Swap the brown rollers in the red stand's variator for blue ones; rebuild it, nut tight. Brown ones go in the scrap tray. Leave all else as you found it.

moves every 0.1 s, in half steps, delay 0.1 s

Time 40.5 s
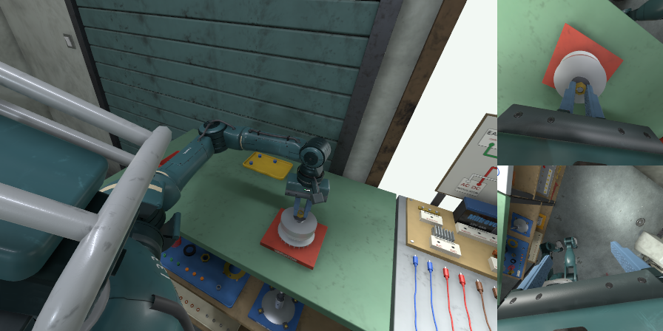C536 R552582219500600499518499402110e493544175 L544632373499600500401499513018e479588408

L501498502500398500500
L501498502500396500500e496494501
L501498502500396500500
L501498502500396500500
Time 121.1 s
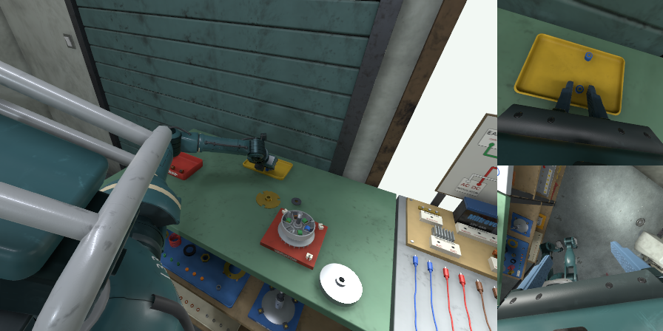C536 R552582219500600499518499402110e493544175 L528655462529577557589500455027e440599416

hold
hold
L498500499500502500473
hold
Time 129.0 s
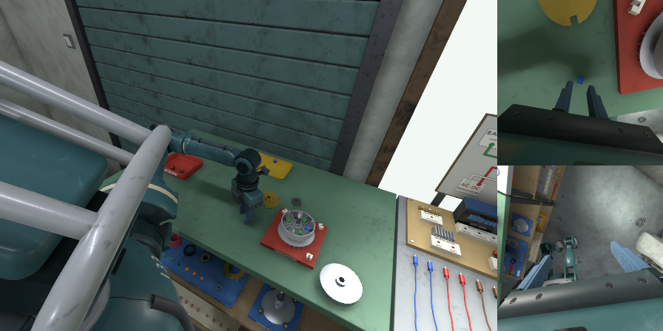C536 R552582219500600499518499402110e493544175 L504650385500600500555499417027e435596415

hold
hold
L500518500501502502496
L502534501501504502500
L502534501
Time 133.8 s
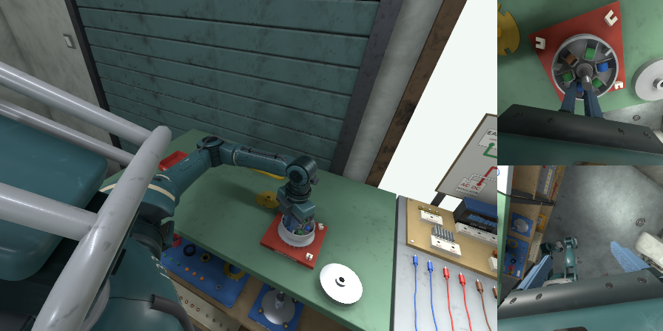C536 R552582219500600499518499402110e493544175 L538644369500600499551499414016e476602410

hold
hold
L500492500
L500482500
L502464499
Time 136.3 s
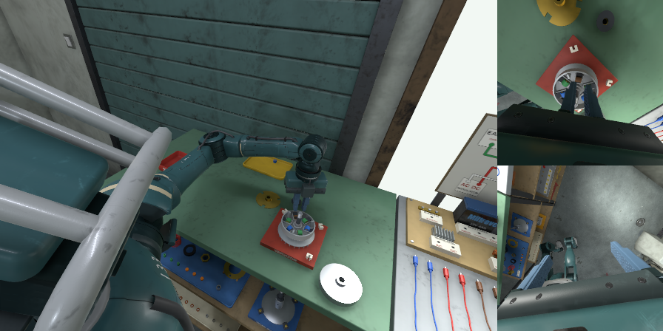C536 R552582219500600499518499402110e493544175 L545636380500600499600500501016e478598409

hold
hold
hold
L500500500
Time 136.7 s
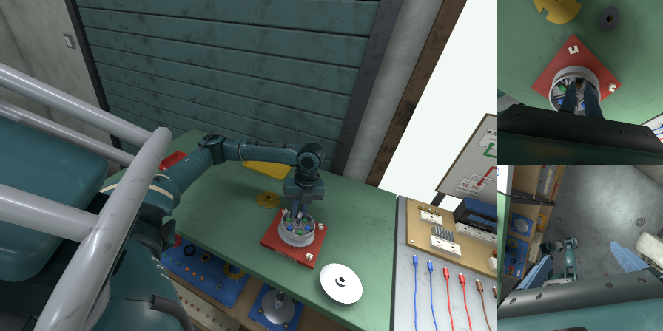C536 R552582219500600499518499402110e493544175 L545641380500600499600500501016e477600409

hold
L496502501
L492502502
L494504502502500499500
L498506501
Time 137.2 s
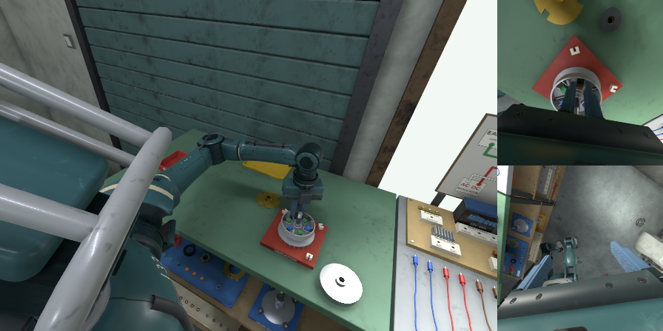C536 R552582219500600499518499402110e493544175 L544641380500600499600500501015e476600409

L498510501
L498512501
L498514501
L498512501
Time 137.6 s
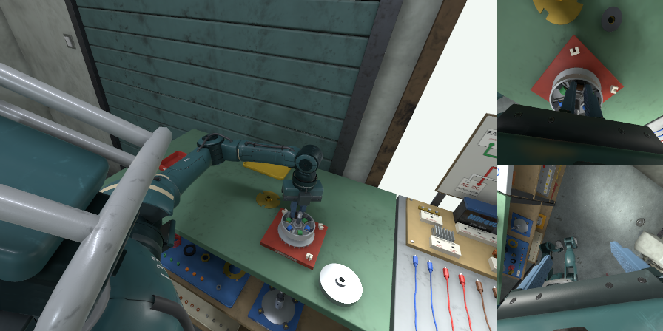C536 R552582219500600499518499402110e493544175 L545643380500600500600500501015e476601410

L498508501
hold
L498502501500500500485
L500502500
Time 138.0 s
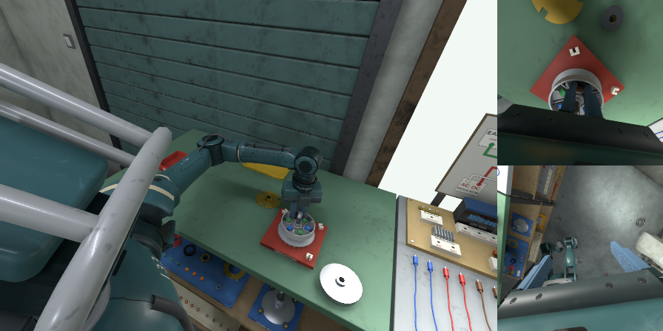C536 R552582219500600499518499402110e493544175 L544644380500600500600500501014e476601410

hold
hold
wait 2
L500478500
L500454500
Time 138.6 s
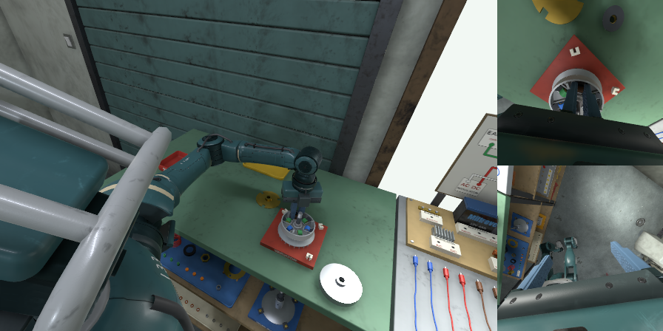C536 R552582219500600499518499402110e493544175 L544643380500600500600500501012e476601410

L499436502
L492430507
L471440521
L449452538
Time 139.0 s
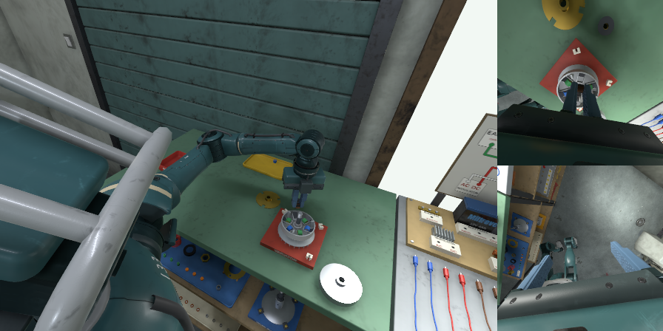C536 R552582219500600499518499402110e493544175 L543630382500600500600500501012e477598409

L431472554
L420492562
L415502563
L415502563
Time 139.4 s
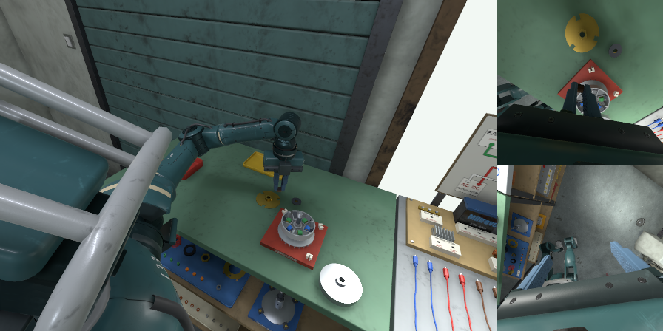C536 R552582219500600499518499402110e493544175 L528625394500600500600500501012e462596414

L415500563
L415500565
L415500565
L415500563
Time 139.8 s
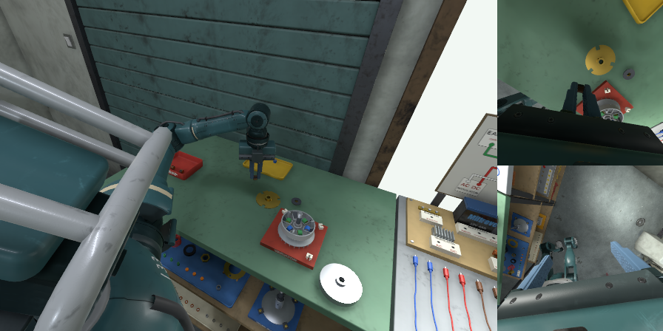C536 R552582219500600499518499402110e493544175 L509625408500600500600500501012e441596416

L415500563
L417500565
L415502565e433502478
L413502566e436498473
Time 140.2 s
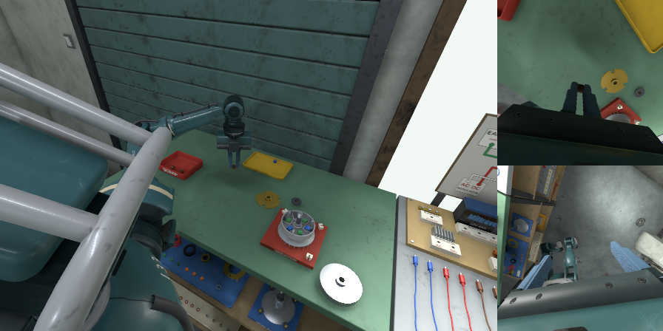C536 R552582219500600499518499402110e493544175 L491625423500600500600500501012e422594412

L415500565e439480470
L415500563e442462467
L415498563e450458467
L415500563e463476474
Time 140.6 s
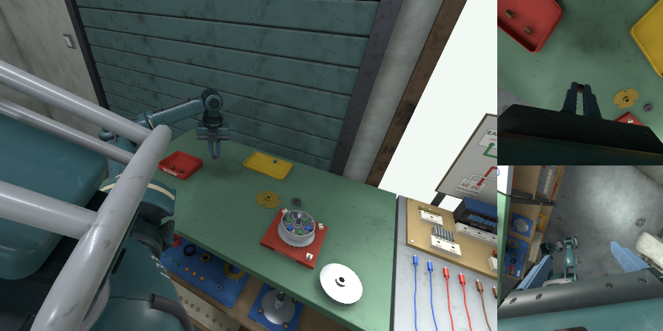C536 R552582219500600499518499402110e493544175 L472625437500600499600500501012e408590406

L415504565
L417510565
L418522562
L423536557
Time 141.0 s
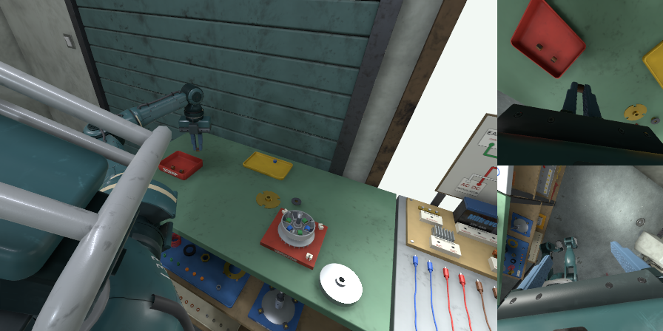C536 R552582219500600499518499402110e493544175 L454627451501600499600499501012e401587401

L433556549
L448568541
L466562527
L483550513
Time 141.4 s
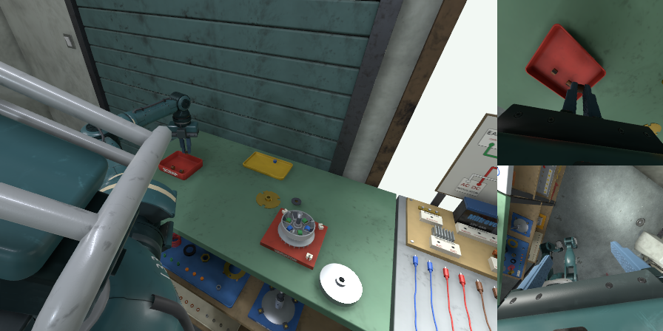C536 R552582219500600499518499402110e493544175 L441639462501600499600500501012e399588399

L495528504
hold
hold
hold
L499520502
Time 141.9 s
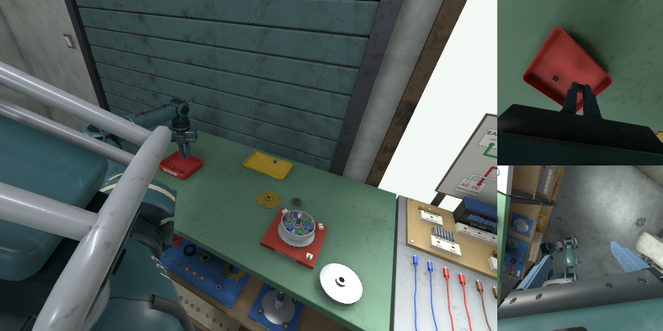C536 R552582219500600499518499402110e493544175 L440644462500600500600500501012e398589399

L497540503
L499548502
L500544500
L500534500
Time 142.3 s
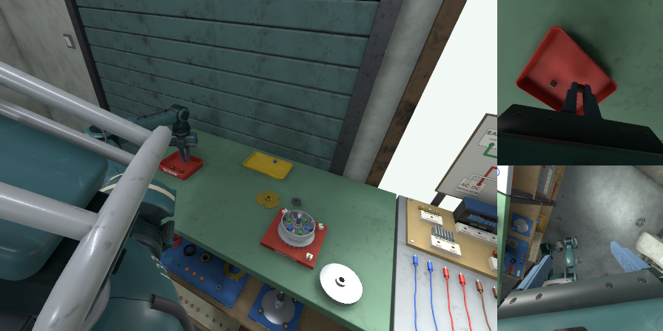C536 R552582219500600499518499402110e493544175 L439651463500600499600500501012e399591400

L500524500
L500512500
hold
hold
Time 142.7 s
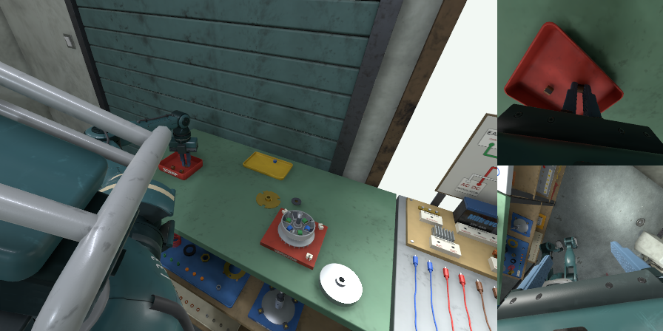C536 R552582219500600499518499402110e493544175 L439656463501600500600499501012e399592400

L500506500501500502510
L500506500501500502508
hold
L500500500
L500492500
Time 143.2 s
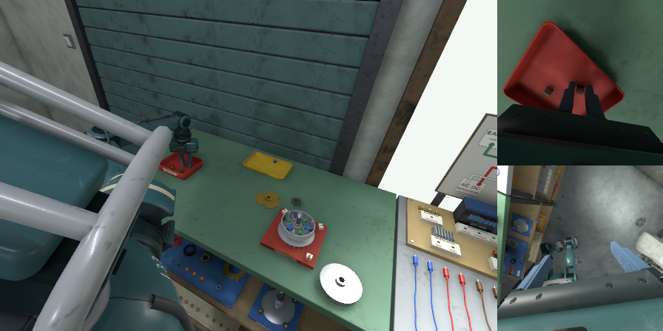C536 R552582219500600499518499402110e493544175 L439657463500600500600500501020e399592400

L500462500
L506434500500502500507
L537434506508506498500e505496503
L571454512515510495500
